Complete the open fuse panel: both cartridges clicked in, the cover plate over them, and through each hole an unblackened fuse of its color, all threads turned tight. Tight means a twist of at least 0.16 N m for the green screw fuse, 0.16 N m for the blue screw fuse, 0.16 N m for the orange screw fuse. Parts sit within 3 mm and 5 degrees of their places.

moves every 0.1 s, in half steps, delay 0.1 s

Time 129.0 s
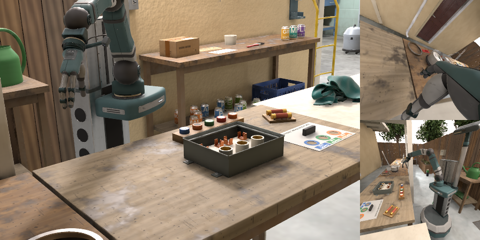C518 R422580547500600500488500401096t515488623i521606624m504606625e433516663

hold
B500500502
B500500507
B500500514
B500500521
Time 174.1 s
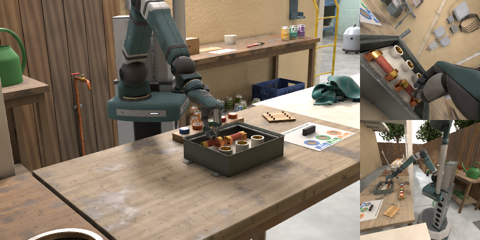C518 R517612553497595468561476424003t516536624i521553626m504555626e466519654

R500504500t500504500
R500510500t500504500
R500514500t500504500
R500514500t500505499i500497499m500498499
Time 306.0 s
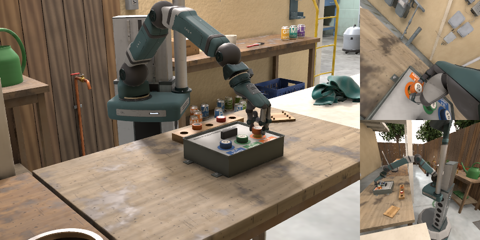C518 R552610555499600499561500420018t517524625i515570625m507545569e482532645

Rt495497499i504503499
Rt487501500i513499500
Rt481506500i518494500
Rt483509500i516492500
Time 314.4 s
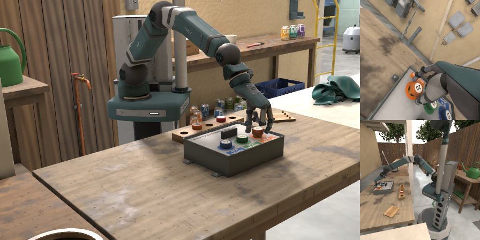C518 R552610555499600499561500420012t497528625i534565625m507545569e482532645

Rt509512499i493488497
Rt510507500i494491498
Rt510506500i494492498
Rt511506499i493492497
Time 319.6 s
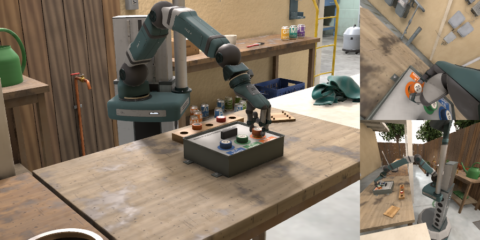C518 R552611555499600499561500420018t517524625i515570625m507545569e482532645

R500500500t494497499i506502499
Rt485501500i514498500
Rt480507500i518493500
Rt484509500i514492500
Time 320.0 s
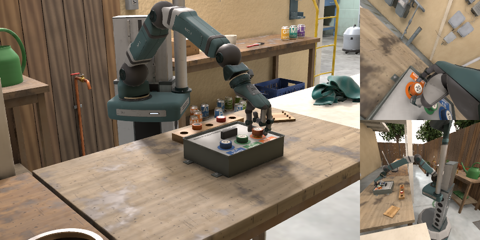C518 R552611555499600499561500420022t508521625i524572625m507545569e482532645

Rt494511499i506491499
Rt504512499i497489498
Rt509513499i493488497
Rt511507500i494491498
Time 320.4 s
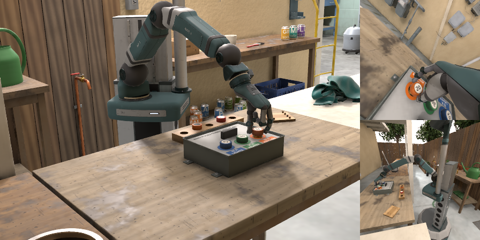C518 R552611555499600499561500420006t499532624i532561624m507545569e482532645

Ri494492498
Rt511506499i493493497
Rt512507498i492493497
Rt513507498i492493497
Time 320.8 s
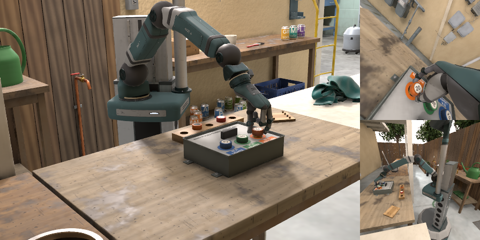C518 R552611555499600499561500420009t501530625i529563625m507545569e482532645

Rt514508498i492492497
Rt514510497i492491497
Rt513511497i493490497
Rt511513497i495489497
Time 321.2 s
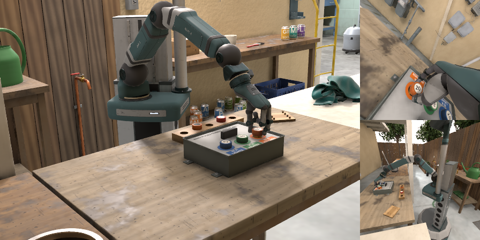C518 R552611555499600499561500420016t510525625i520567625m507545569e482532645

Rt506500500i496501500
Rt504497500i498504500
Rt503496500i499505500
Rt497497499i503503499
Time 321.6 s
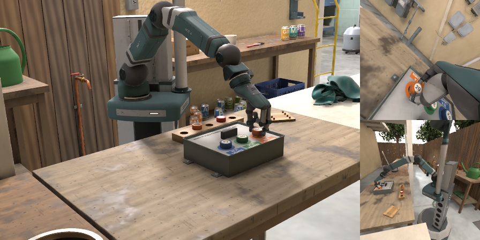C518 R552611555499600499561500420020t517523625i515571625m507545569e482532645

Rt489500499i511500499
Rt482505500i517495500
Rt482509500i517492500
Rt490510500i509491500
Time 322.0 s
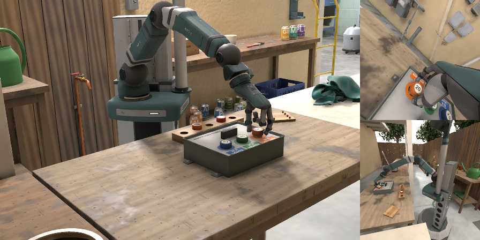C518 R552611555499600499561500420019t504523625i528570625m507545569e482532645

Rt500511499i500490499
Rt508512499i494488498
Rt509511499i493489497
Rt509505500i494492498
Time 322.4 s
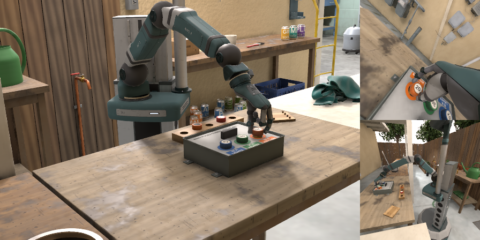C518 R552611555499600499561500420004t500534624i532561625m507545569e482532645

Rt510505500
Rt511505499i493493497
R497502500t512505498i492493497
Rt513506498i491493497
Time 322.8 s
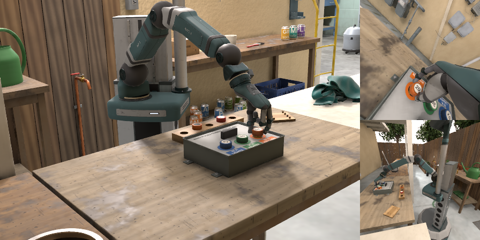C518 R552611555499600499561500420008t503531625i529563625m507545569e482532645

Rt513508497i491492496
Rt513510497i492490496
Rt511511497i494489497
hold
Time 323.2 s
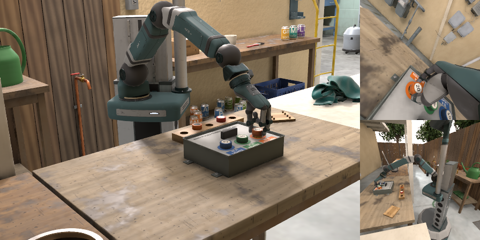C518 R552611555499600499561500420016t513526625i518568625m507545569e482532645

Rt503498500i497502500
Rt502495500i499504500
Rt499495500i501504500
Rt492497500i508502500
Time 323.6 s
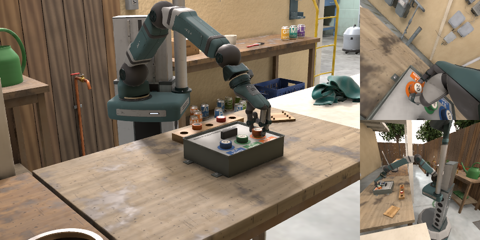C518 R552611555499600499561500420020t518523625i514572625m507545569e482532645

Rt484502500i515497500
Rt481507500i518493500
Rt486510500i512491500
Rt496511499i504490499
